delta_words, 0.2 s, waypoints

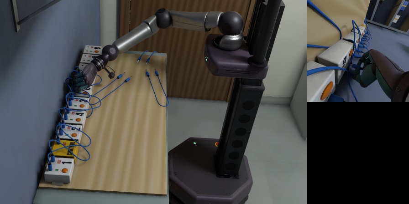R -291 1017 1388, -90 41 -18, 19 -1 -98, 1, tips 18 35 106, 18 57 108, 6 45 64, -10 43 56, -22 42 51. Base. Camera 1111, 5 61 79, 100 -7 0

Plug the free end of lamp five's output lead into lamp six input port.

R down 7 tipaway 0 close 1t504525483i506476482m500500499r500501499l500501499 B500500500
